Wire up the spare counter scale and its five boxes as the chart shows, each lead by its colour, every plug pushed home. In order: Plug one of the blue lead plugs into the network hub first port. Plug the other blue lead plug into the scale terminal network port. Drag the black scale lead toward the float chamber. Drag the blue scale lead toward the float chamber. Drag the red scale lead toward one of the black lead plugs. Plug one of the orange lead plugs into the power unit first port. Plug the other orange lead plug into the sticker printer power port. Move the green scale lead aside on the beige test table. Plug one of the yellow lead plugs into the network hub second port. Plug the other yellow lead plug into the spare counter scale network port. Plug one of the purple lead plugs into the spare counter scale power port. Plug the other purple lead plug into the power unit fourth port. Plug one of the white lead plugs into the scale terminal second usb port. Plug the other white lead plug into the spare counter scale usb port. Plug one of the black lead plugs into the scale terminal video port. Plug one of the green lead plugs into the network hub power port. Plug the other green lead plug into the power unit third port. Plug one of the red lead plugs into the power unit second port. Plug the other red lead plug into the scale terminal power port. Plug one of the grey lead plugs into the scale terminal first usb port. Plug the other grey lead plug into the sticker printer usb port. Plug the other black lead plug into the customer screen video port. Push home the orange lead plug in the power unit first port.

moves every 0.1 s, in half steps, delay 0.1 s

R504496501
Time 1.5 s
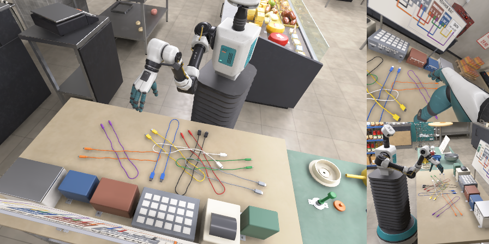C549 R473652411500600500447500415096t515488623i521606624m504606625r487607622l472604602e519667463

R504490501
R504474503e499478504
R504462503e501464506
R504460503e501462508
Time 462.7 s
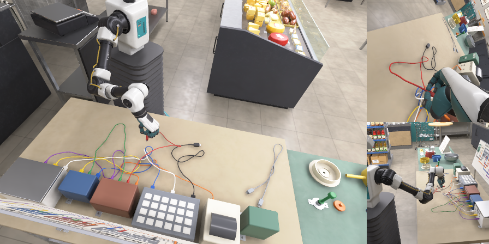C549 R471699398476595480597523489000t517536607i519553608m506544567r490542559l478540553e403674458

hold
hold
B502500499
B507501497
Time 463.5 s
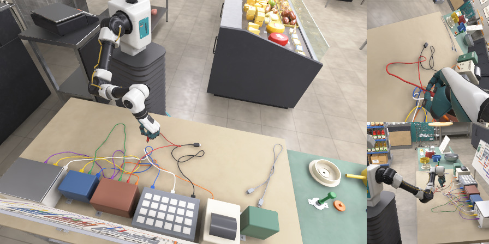C549 R473699395476595480597522487000t517536607i519553608m506544567r490542559l478540553e406674456

B542505484
B546506483
B548507482
B550507481
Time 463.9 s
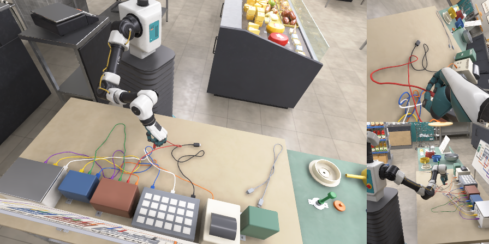C549 R482699386474595482596522482000t517536607i519553608m506544567r490542559l478540553e417674450

B549507481
B548506481
B546506482
B542506484
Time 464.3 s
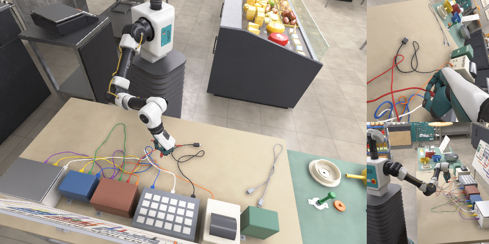C549 R491699374473595483595523477000t517536607i519553608m506544567r490542559l478540553e430674442

B537505486
B530504488
B523503491
B516502494
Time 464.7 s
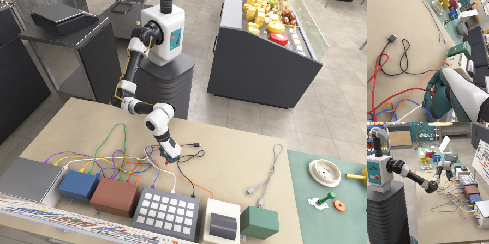C549 R498699365473595484594523473000t517536607i519553608m506544567r490542559l478540553e439673435

B508501497
hold
hold
hold
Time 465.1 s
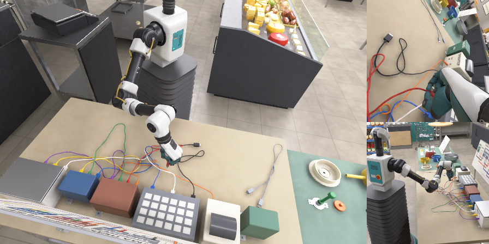C549 R498699365473595484593522473000t517536607i519553608m506544567r490542559l478540553e441673434

hold
hold
hold
hold
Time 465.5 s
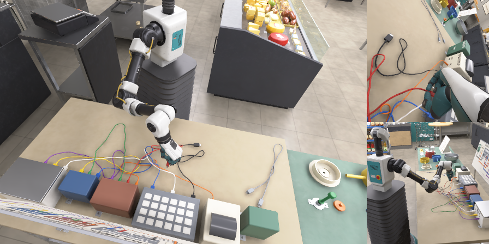C549 R498699364473595485593523473000t517536607i519553608m506544567r490542559l478540553e441674434

hold
R496498485500498500500
R493502465500496502500
R489512446500494502500
R487524438497494504500t501504498r500500501l501500501
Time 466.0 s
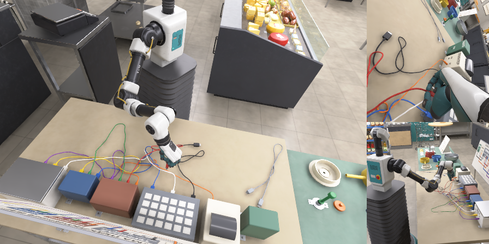C549 R497700361472595484594523474000t517536607i519553608m506544567r490542559l478540553e444673433

R484544441497494504500i501496498l501500500
R487560452497492504500t501505497i501495497m500501499r500500499
R490564468t501506497m500501498r500501498l500501498
R494558485498496502500i501495497m500500497r500501497
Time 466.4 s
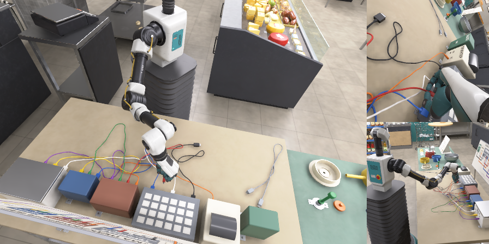C549 R494709348471594483594525478000t517537607i519553608m506544567r490542560l479540554e454672431

R497546495498496502500t501506497i501494497m500500497l500501498
R500532500i501495497
R502516502t500504498i500497498m500501500
Rt500503499m500500502r500499501l500499501
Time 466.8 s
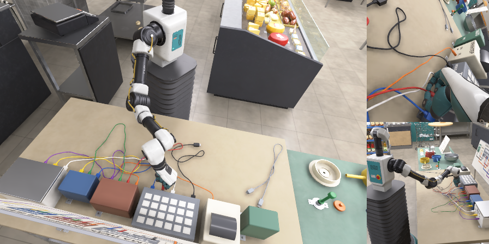C549 R494719346471594481595526481000t517537606i519553608m506544563r490543557l478542551e458674431

Rm500500503r500499502l501499502
Rm500499503
R498496502r500500502l501500502
R493496495
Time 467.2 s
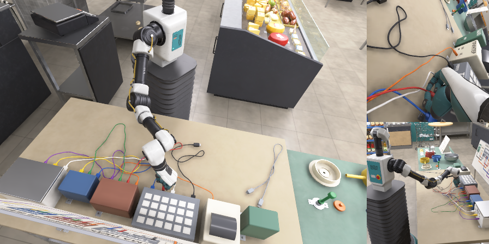C549 R494720346471594481595526481000t517537607i519553608m506544566r490542559l479541553e458674431

R488494488
R490494486
R495494491
R499496496
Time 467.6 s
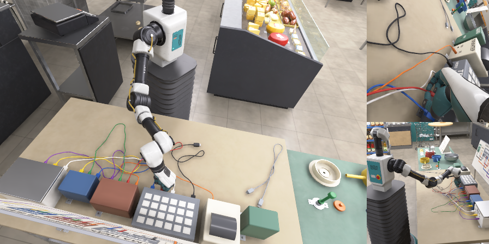C549 R492720343471594481595526481000t517537607i519553608m506544567r490542560l479541554e459672430

R499494496
R501492496490498503500t501504498
R505490495479494505500i501496498
R507490495475492505500t501505498m500501499r499500499l499500499
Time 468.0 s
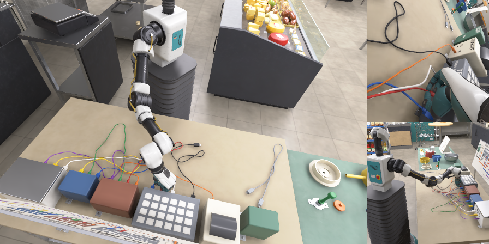C549 R492720342470593479595526481000t517537607i519553608m506544567r490542560l479541554e460672430

R507488495475494505500i501495497m500501498r499501498l500500498
R503490496483496504500t500506497i501494496m500500497r500501497
Rm500500497l500501498
R498492498498500500500r500501498
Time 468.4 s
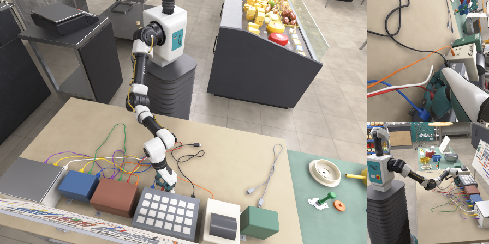C549 R493719341469588464595526481000t518537606i519553608m506544565r490542558l479541553e456677434

Rm500501499
hold
R498494498498500500500t500508497i501492496
R497494495492498501500t500512494i502489493m500500501
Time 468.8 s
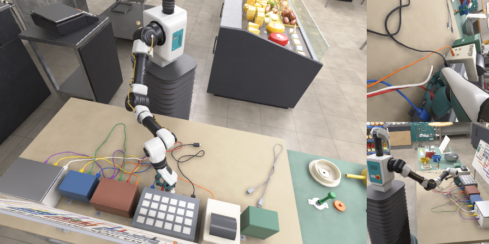C549 R493719341469588464595526481000t518537606i519553608m506545563r490543556l478542551e456677434

R495492491485498504500t501513493i503487492
R491490489488498502500
R492488487t501513493m500500499
R490490482
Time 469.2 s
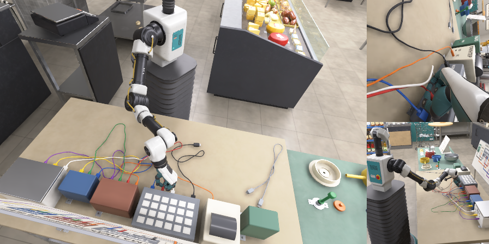C549 R493719340469585458595526481000t518537606i519553608m507545564r490543556l478542551e454678435

R490490482
R492490487
hold
hold
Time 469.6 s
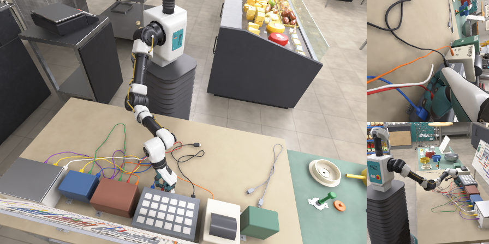C549 R493719339469585458595525481000t518537606i519553608m507545563r490543556l478542551e455677434

R498490500
R503492510
R502494512
hold
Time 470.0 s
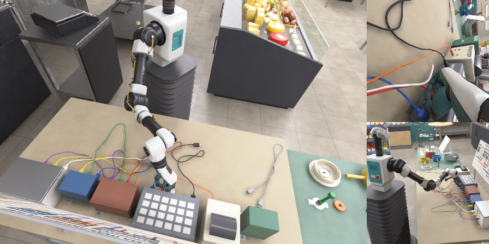C549 R493719339469585457595526481000t518538606i519553609m507545563r490543556l478542551e454678435

Rt502512494i503488492
Rt502513493i503487491
hold
R499496504t502508495i502492494m500500502r500499501l501499501
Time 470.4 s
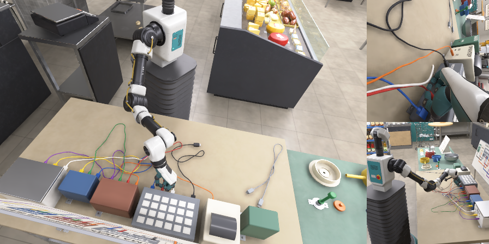C549 R493719340468585457595526481000t517538606i519553609m507545562r490543556l478542551e453678435

R498494502t501500499i500502497m500499507r500499504l501497503
R499482504t501495500i499508499m500498509r500496507l501498507
R501466508t500494500i499509499m500500507r500498507
R502446514t500494501i499507501m500500502r500499505l500500504
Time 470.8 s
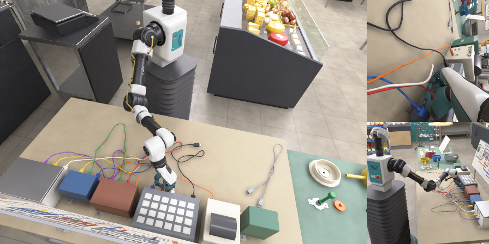C549 R493717340468585457595526481000t518535606i519558607m507543570r490540562l479539556e453678435

R501434520t499497500i499503500m500500503r500500502l500500502
R503422525t500499500i499500500r500500502
R504418529i500499500l500500501
R506426529
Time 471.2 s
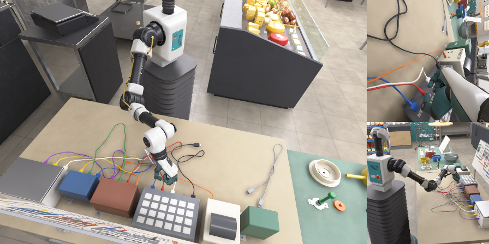C549 R493705343469585457595525481007t517531606i518563608m507543573r490540565l479539559e449676434

R505440525
R504464517
hold
R499496504
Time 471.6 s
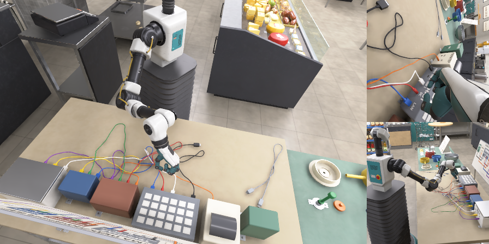C549 R494694348468585457595526481007t518531606i518562608m507543574r490540566l479539560e446673432

hold
hold
Rt500497504i499504506
Rt500486514i497517515
Rt501473518i497533516
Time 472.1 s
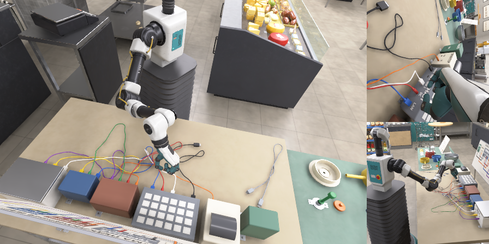C549 R494694348468585457595526481010t518529609i517565612m507543574r490540566l479539560e445673432

R500496502t499466513i499533509
Rt498473504i500524500
Rt497484498
Rt498492498
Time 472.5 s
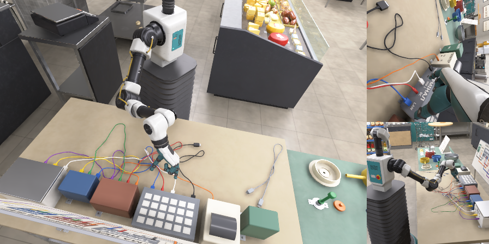C549 R494694348468585457595526481065t516493625i515603624m507543574r490540566l479539560e446673432

hold
hold
hold
B504503497
B510508493
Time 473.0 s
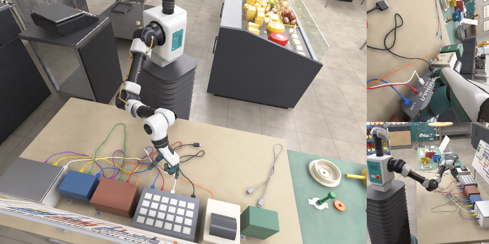C549 R494694348468585457595526481072t515488623i515605623m507543574r490540566l479539560e446673432

B518515487
B525520482
B532526477
B538530473
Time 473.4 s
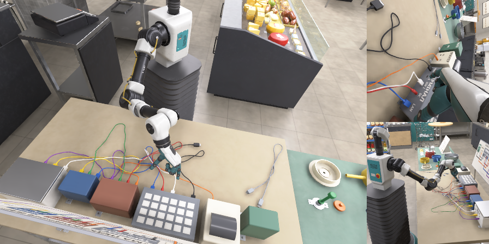C549 R497693347466585459594525476072t515487623i515605623m507543574r490540566l479539560e454673434

B542534469
B547537466
B550539464
B551539464
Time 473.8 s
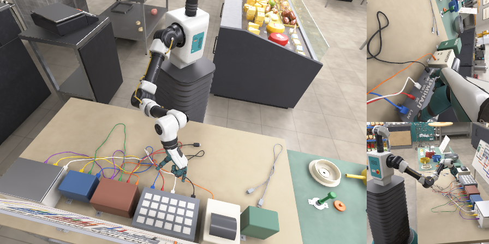C549 R504693345463585462591525467072t515488623i515605623m507543574r490540566l479539560e468673436

B551540463
B551539463
B549538464
B546536467
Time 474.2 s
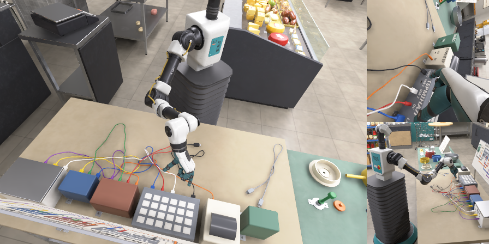C549 R510694342459585467587526457072t515488623i515605623m507543574r490540566l479539560e484673436

B541532471
B536528474
B530524478
B523519483
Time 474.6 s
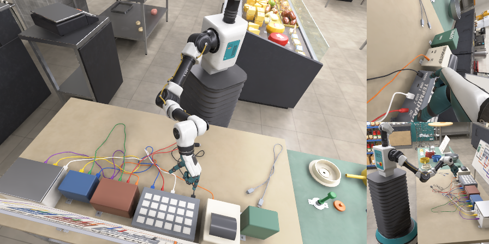C549 R515694340456585470583526451072t515488623i515605623m507543574r490540566l479539560e496672436

B515512489
B508506494
hold
hold
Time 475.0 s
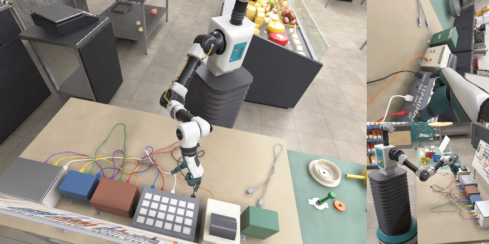C549 R516694339455585471582526449072t515488623i515605623m507543574r490540566l479539560e499672436

hold
hold
hold
hold
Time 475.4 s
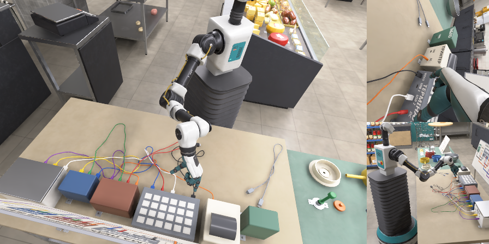C549 R516694339456585471582525449072t515488623i515605623m507543574r490540566l479539560e499673435

hold
hold
hold
R516498504494506499500t500512501i500488502
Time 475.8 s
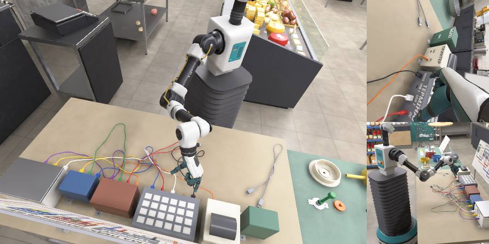C549 R516694339456585471582526449072t515488623i515605623m507543574r490540566l479539560e500673435

R535502507488514498500t500516502i500482502
R567508510486518498500t500515501i500484501
R594512509486518498500t500512500i500488500
R611516512486516500500t500511500i500488500
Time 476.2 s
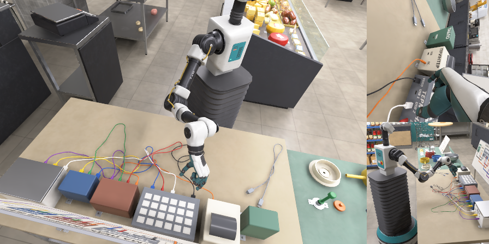C549 R528696340454583469576519438045t515505625i515586625m507543574r490540566l479539560e511682437

R611516512488516500500t500511500i500488500
R611516512490514501500t500511500i500488500
R609516511490512501500t500509500i500495500
R609516511490512503500t500509500i500495500
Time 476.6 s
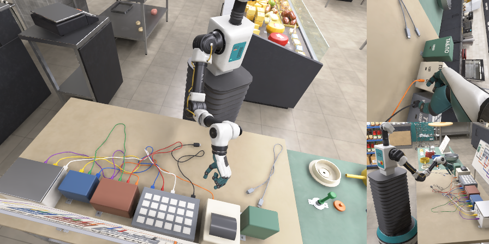C549 R548699341451581468570515430026t515517625i515573625m507543574r490540566l479539560e531689439

R609518511490514503500t500500499i500496499
R611518512490514501500t501507498i502487497m500500498r500500498l500500498
R609518511490512501500t500503500i500497500m499500500r500500499l501500500
R607520511488514502500t501511498i501492498m500500499r500500498l500500499
